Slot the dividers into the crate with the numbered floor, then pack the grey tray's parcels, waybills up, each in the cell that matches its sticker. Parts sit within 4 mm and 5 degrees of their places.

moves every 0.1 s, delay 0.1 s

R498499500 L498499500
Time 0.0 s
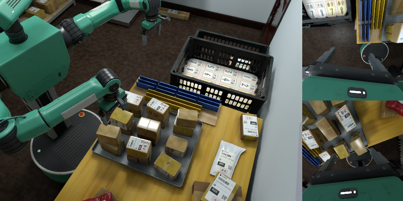C553 R458719396500600500437500422110e380675346 L499718524500600499437499422110e452703594

B500502500
B501507502
B503514504
B505522505
B506529506
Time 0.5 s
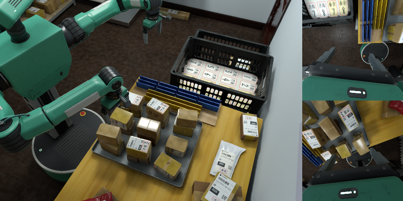C553 R462719399500600500438500422110e383675349 L501718527500600500438500422110e454703597

B507535508
B508541510
B509546511
R499499500 B510551512
B511555513
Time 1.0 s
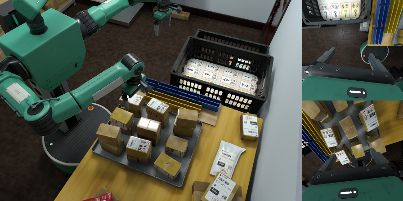C553 R482719419500600500441500420110e403675364 L517718548500600499441499420110e466703614

B512560514
B512563515
B512564515
B512566515
L498498499 B513566515
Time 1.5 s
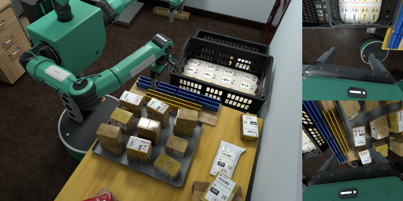C553 R512719450500600500445500416110e435675390 L539718581500600499445499416110e484703643

B513566516
B513565516
B512564515
B512562514
B511559514
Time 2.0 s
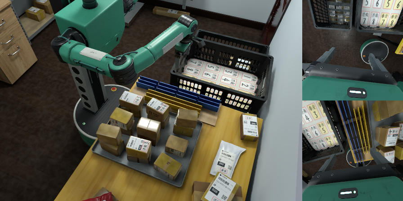C553 R541719485500600500450500413110e468675421 L561718617500600499450499413110e502703676

B511554513
B510549512
B509545510
B507540509
B506533508
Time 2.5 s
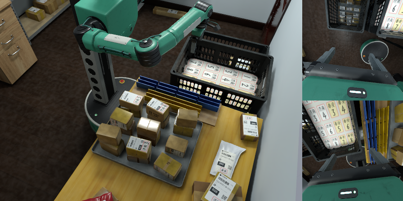C553 R562719513500600500454500411110e493675446 L576718646500600499454499411110e515703704

B505526507
B504520505
B503513503
B502506501
B505505502
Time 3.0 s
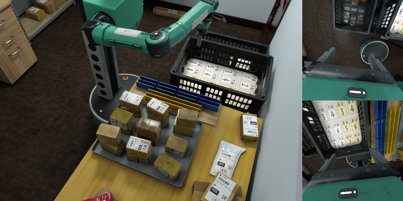C553 R571719525500600500456500410110e505675459 L581718659500600499456499410110e520703717

B515513504
B526524507
B534532510
B538535511
B537533511
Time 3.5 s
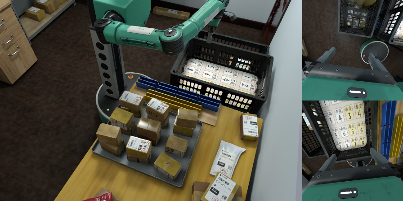C553 R588720533500600500458500409110e521676465 L596718667500600499458499409110e531703723

B531528509
B521519506
B509508503
hold
hold
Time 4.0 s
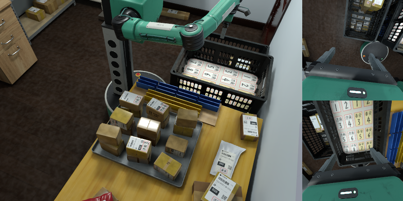C553 R604719542500600500461500408110e542675472 L608718676500600499461499408110e544703731

hold
hold
hold
hold
hold
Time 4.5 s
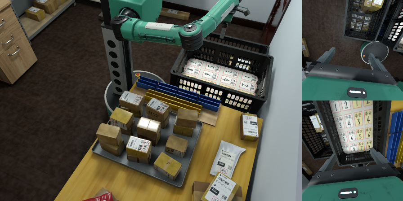C553 R604719542500600500461500408110e542675473 L609718676500600499461499408110e544703731

R498499499
hold
L499500500
L499501500500499500500
L498501499499499500500
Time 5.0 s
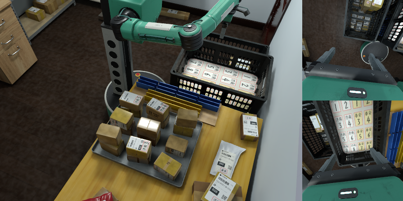C553 R604719542500600500461500408110e542675473 L608718676500600499461499408110e544703731

L497501498499499500500
L497502498499498501500
L497503499499498501500e502505498
L498504498499498500500e501508499
L498504497498498500500e501507499
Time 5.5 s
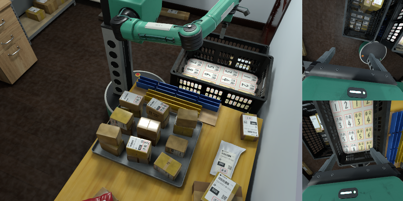C553 R604719542500600500461500408110e542675473 L608720675499600497464497407110e544705731

L497506496498497501500e501508499
L497506495498497501500e501507499
L497506494497498501500e502507498
L497507493497498501500e502509498
L497507492497497501500e503510497
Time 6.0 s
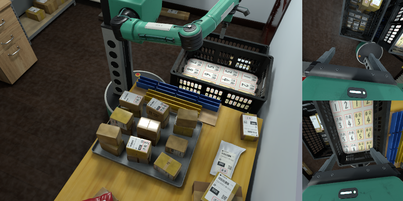C553 R604719542500600500461500408110e542675473 L607724673497600493468492405110e544710730

L497507490497497502500e505510496
L498508488497498502500e507510495
L499508486497499501500e507511495
L499507484497499501500e507512495
L498507483497498502500e508512494
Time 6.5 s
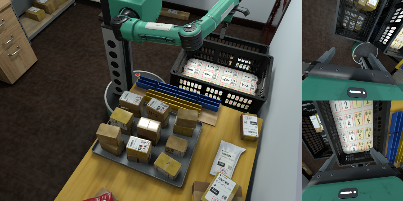C553 R604719542500600500461500408110e542675473 L607729667494599487473486405110e547717728

L498507481497499502500e510510493
L499506479497500502500e512510492
L500504477497500501500e514511490
L500503475497500501500e516508489
L499503474497501501500e516507489
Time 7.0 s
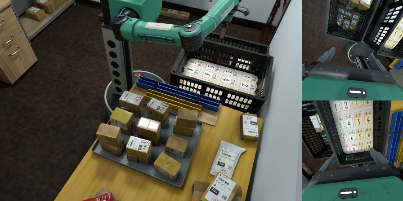C553 R604719542500600500461500408110e542675473 L607733654491598481475479405110e554724722

L498501474498502501500e517507488
L498499473
L499498472499502500500e520504485
L499498472499503500500e520502485
L498497472500502500500e520500486
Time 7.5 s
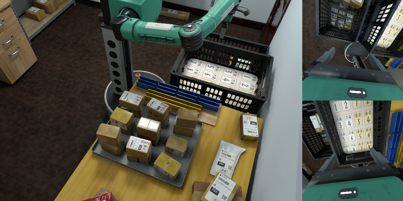C553 R604719542500600500461500408110e542675473 L607733641489597480472477407110e562726717

L497495473501502500500e521498485
L497494474501503499500e520496485
L496493475501503499500e519494485
L496493477502502498500e519492485
L496493478502502498500e518491485
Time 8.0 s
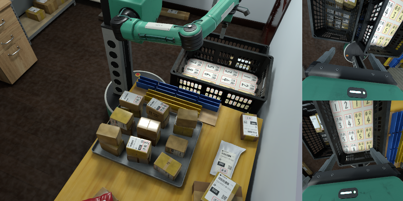C553 R604719542500600500461500408110e542675473 L606731626488598483467480408110e574723708

L496492480502502498500e517490485
L496492481503502498500e516487487
L495493483503502498500e515486487
L495493485503502498500e513487488
L496493486503502497500e512486489
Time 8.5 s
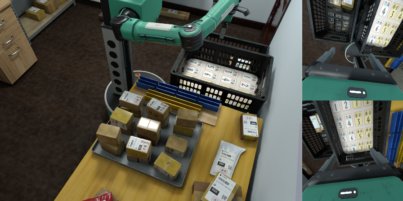C553 R604719542500600500461500408110e542675473 L604727615492599489463487408110e584715700

L496493488503501497500e511486489
L496493490503501497500e510487489
L497493491503501498500e509488490
L497494492503500498500e507486493
L497495494503500498500e506487493
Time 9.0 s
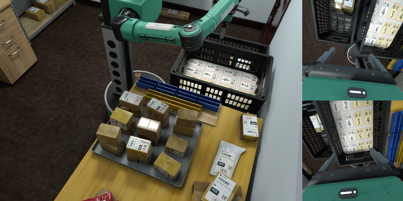C553 R604719542500600500461500408110e542675473 L603725610496600495461494408110e588709696

L497496495502500498500e505491493
L497496495502500498500e504492496
L498496496e504495494
L498497497501500499500e503495495
L498498498501500499500
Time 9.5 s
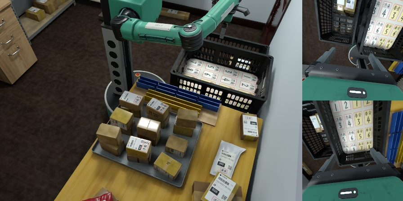C553 R604720542500600500461500408110e542675473 L602723608499600499461499408110e591704693

hold
hold
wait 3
L497498499
hold
hold
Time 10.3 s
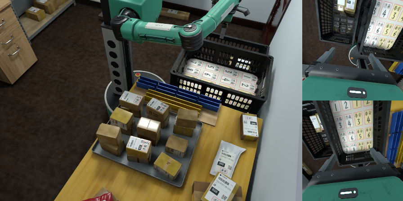C553 R604719542500600500461500408110e542675473 L602723608500600500461500408110e591703693

R498498499500500500460
R494494496500500500460
R488493491500500500460
R478501482500500500460
R469512473500500500460
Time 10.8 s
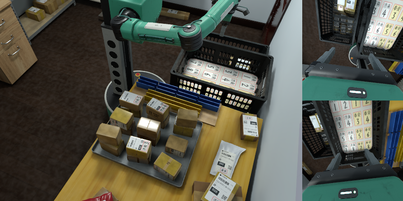C553 R602718540500600500461500408069e541675471 L602723608500600500461500408110e591702692

R464523468500500500470
R462528467
R461529467 L499499500
R461530468
R461530468e464516467
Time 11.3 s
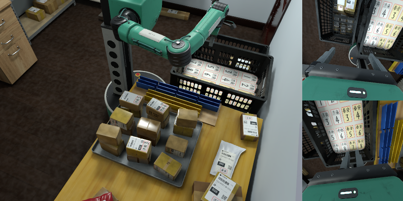C553 R583730523500600500461500408019e526682450 L601723607500600500461500408110e591703693

R461530467e461514469
R462530467
R461530467
R461530467
R462531468
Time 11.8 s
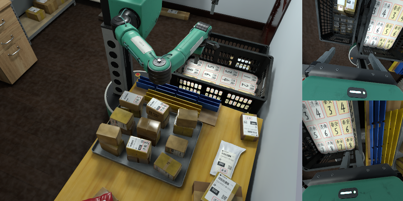C553 R562748505501600500461500408019e503691433 L601723608500600500461500408110e591703693

R463531469
R465532471
R472531477
R480528483e474509495
R489522491e488504498
